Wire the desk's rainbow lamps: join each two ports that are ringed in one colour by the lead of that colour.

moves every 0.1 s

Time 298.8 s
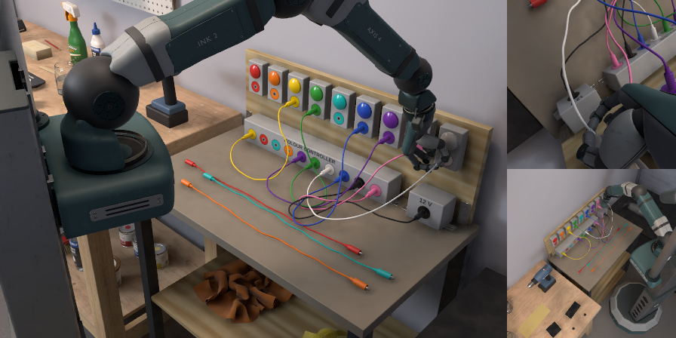C530 R603657523574564478455571554000t519538606i521554607m507545562e514553491

R505500505
R505499504
R503499502
R500499500
R499499498
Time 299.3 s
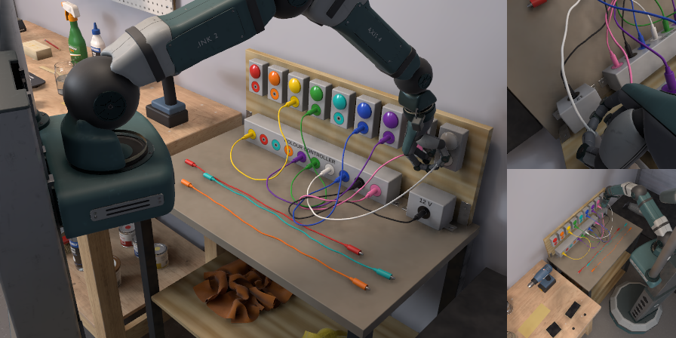C530 R603657523574564478455571554000t519538606i521554607m507545562e514552491

R498500497
R498500498
Rt501507496i500494496
Rt501508496i500493496
Rt501509495i500492495
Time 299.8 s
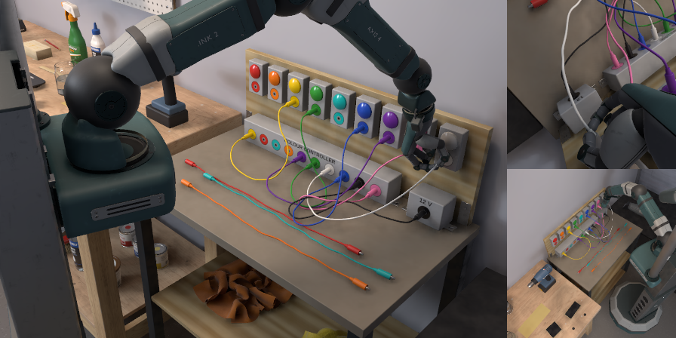C530 R603657523574564478455571554000t518538606i519554608m507545562e513552491

Rt501510495i501491495
Rt501506497i501495497m500499503
Rt501499499i500503499m500498507
Rt501494501i499508500m499500508
Rt501493502i499509500m499500509
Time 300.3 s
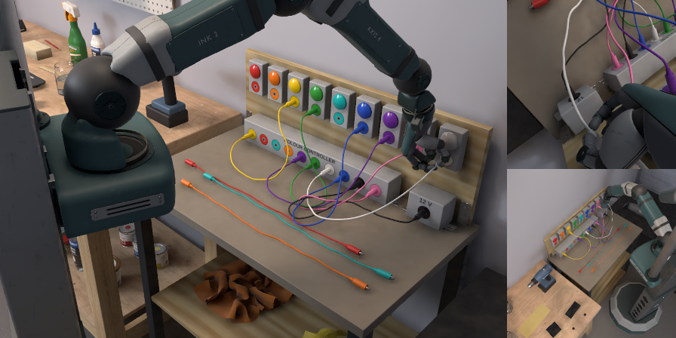C530 R603657523574564478455571554002t518534607i519559607m506544570e513552490

Rt500494501
Rt500498499i500502500m500500502
Rm500500501
Ri500499500
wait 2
R491489499
R480478499
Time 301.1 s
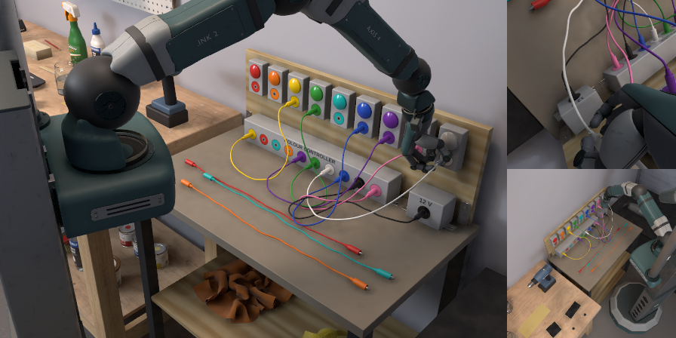C530 R602656522574564478455571554007t518531606i518563608m506543574e513550490

R466470498502503500500
R455473499504507501500
R448488508508515501500
R445505519513521502500
R444515526515524503500
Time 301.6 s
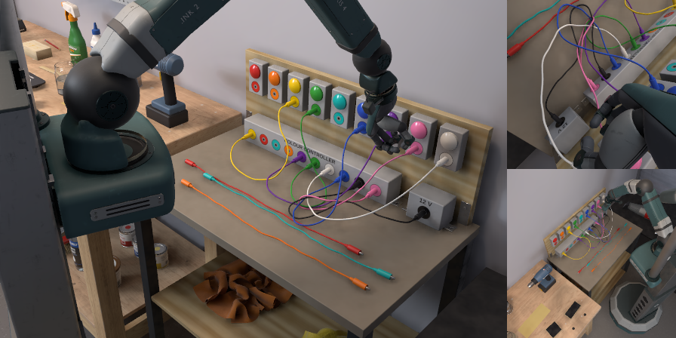C530 R579648525569567472466563570007t518531606i518563608m506543574e500532490

R444517527516524504500
R443516527517524505500
R443516526517524506500
R443516527517524507500
R444516527518523508500
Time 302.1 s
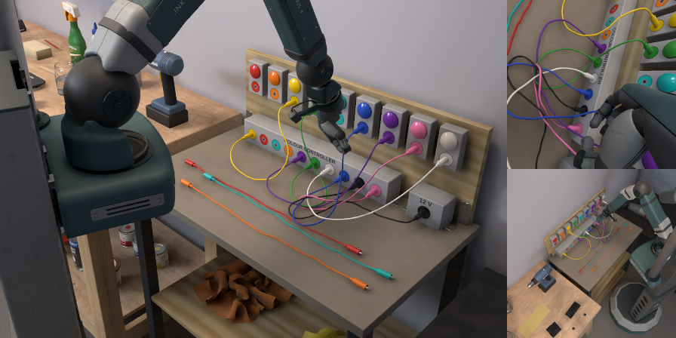C530 R550657537549581469497537593007t518531606i518563608m506543574e491528497

R444516527518523509500
R443516526519522510500
R443516525519522512500
R443516525519522513500
R443517525518521514500
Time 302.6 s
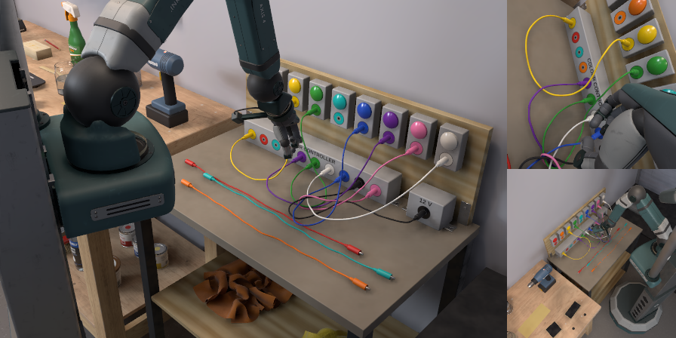C530 R521665550522596484531509595007t518531606i518563608m506543574e484529506

R443517524518520515500
R444517524518520517500
R444517524518520518500
R443518524518519520500
R444519523517518521500
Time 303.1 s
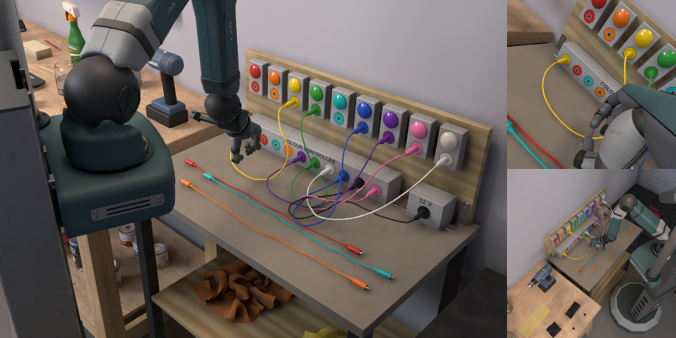C530 R491674563491599512561496579007t518531606i518563608m506543574e475537520

R450524521515515520500
R459529518512512517500
R474533512507507510500
R488531507503502504500
R496520503
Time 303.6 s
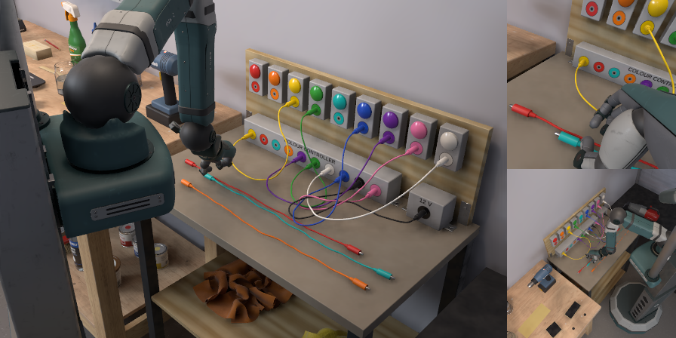C530 R474689571472591531575500567007t518531606i518563608m506543574e469554532

hold
R500501499500500500500
hold
hold
R500499500
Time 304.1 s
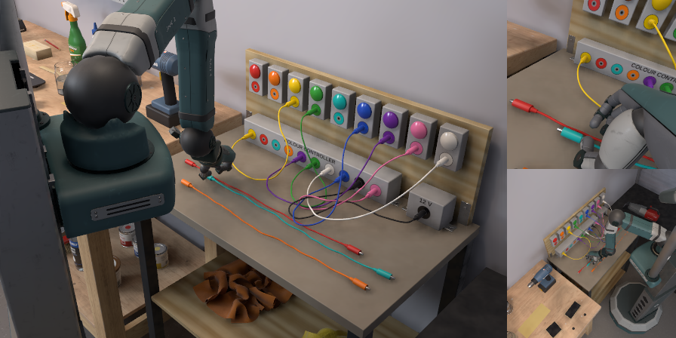C530 R473691571472591532575500567007t518531606i518563608m506543574e469556533

R500503500
R499510500
R499515500
R499517500
R500513500
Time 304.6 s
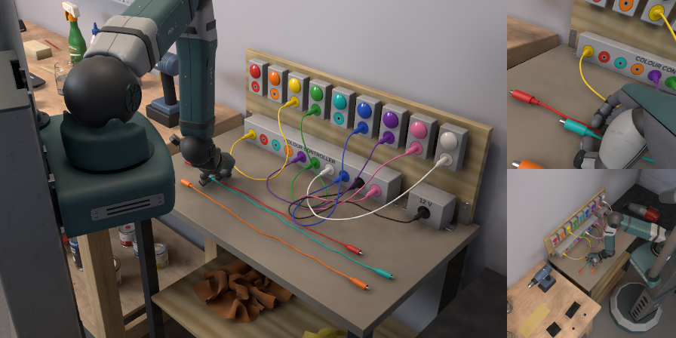C530 R473697571472591531574500567007t518531606i518563608m506543574e469561534

R500507499
hold
Ri499501501
hold
Ri499501502
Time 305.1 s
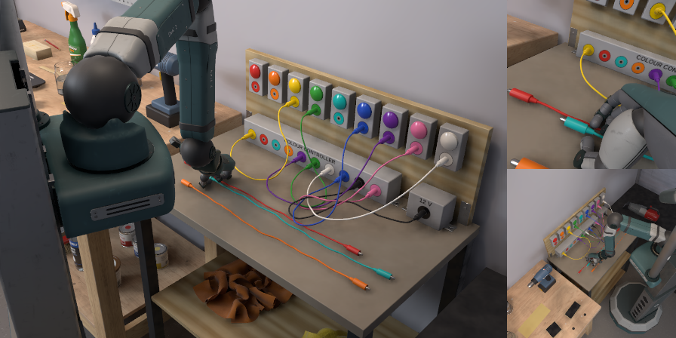C530 R473697572472591532574499567007t518531606i518562607m506543574e469563535

Ri499502502
hold
Ri499502502
hold
hold
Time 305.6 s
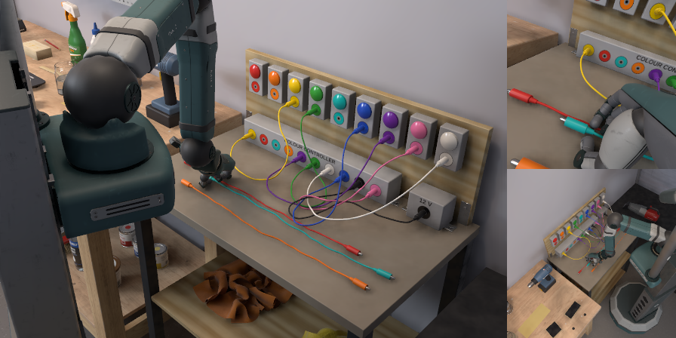C530 R473697572472591532574499567007t518531606i518562607m506543574e469563535

Ri499503503
hold
hold
hold
Ri498503502
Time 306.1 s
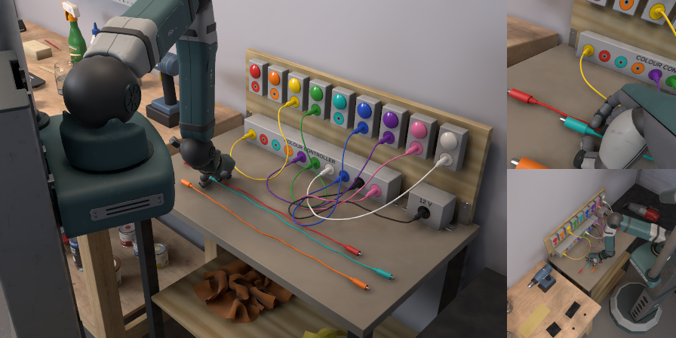C530 R473697572472591532574499567007t518531606i518562608m506543574e469563535

hold
hold
Ri498504503
Rt500504500i500497502
Ri501496501
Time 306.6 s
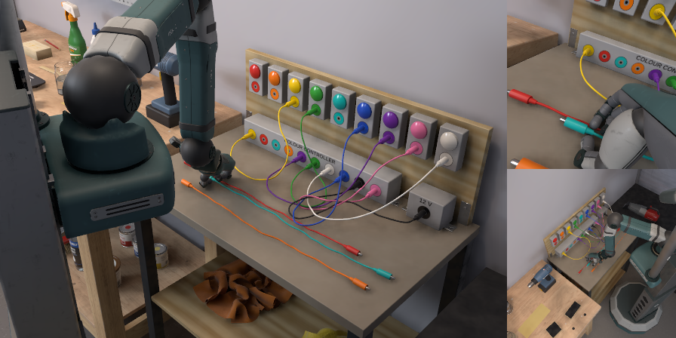C530 R473697572472591532574499567004t518533606i518561608m506543574e469563535

Rt500504500i501495500
Rt500503500i500500499
Ri499501500
hold
Rt500498499i500499500
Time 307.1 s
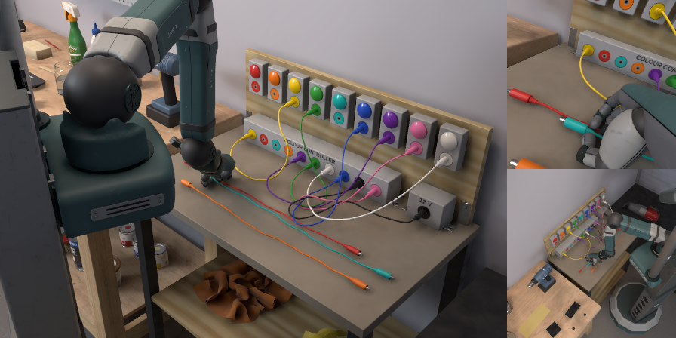C530 R473697572472591532574499567000t518537606i518560607m506543575e469563535

Rt500501498i500496499m500500498
Rt500503500i500496501m500500499
Rt500503501i500502501m500500501
Rm500500501
Rt500501501
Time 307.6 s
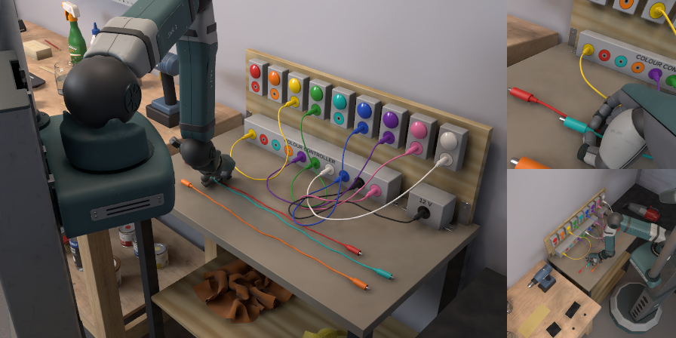C530 R473697571472591532574499567000t518539606i519559606m506543574e469563535

Rt500503500
hold
Rt499504500
Rt500501499i500499501
Rt500504497i500496499m500500497
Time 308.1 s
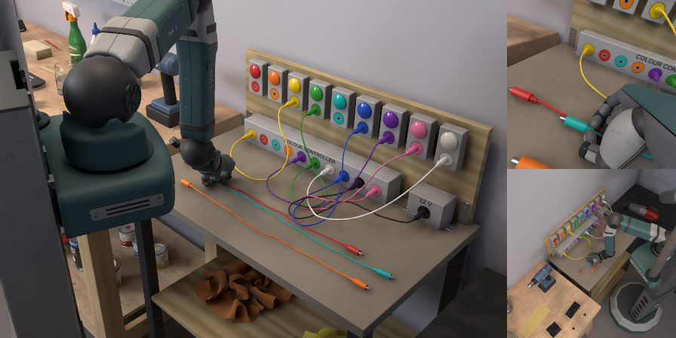C530 R473697571472591532574499567000t518541606i519559606m506543574e469563535

Rt501508494i501492497
R499500499i501492497m500500497
R498494498m500500497
R497486497m500500497
R497481498t501507496i501494497m500500497
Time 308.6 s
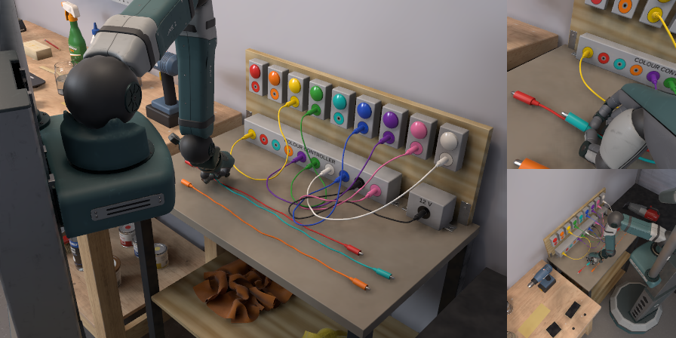C530 R472694571472591532574500567000t518542605i519558606m506544569e469560534

R497481497m500500497
R498488499m500500497
R499495500500500500500m500500497
hold
R500500500m500501498
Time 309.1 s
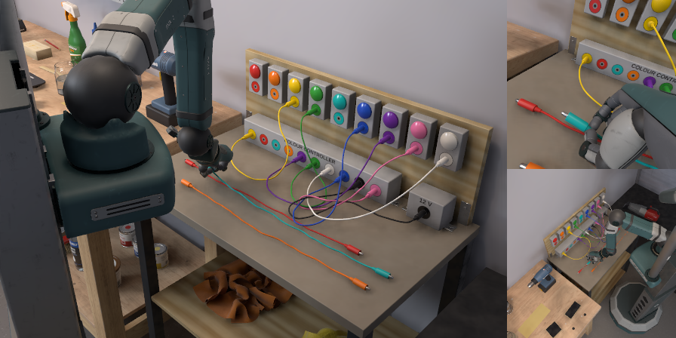C530 R472689570472591531574500567000t518542605i519558606m506544565e468555533

R501498501500501501500
R506486506498505504500
R513472511497510509500
R521458516495516513500
R526450517494520516500
